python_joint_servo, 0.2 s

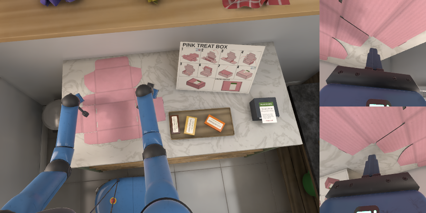R joints -7 29 54 -13 -63 34, 681 -184 36, 38 -15 -91, 38 92 1, 0. L joints -3 22 66 -15 -69 39, 641 243 37, 34 23 -91, -55 84 0, 0. Torso joints 787. Base. Camera 178 -208 1292, 31 -1 -95, -5 -100 0
right.servo_j([-0.127, 0.514, 0.943, -0.224, -1.098, 0.588])
right.gripper.move(0.000)
left.servo_j([-0.047, 0.384, 1.154, -0.261, -1.205, 0.680])
left.gripper.move(0.000)
torso.move(0.787)
base.move(0.000, 0.000, 0.000)

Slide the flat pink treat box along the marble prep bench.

right.servo_j([-0.127, 0.513, 0.945, -0.224, -1.099, 0.588])
left.servo_j([-0.044, 0.381, 1.160, -0.259, -1.207, 0.676])
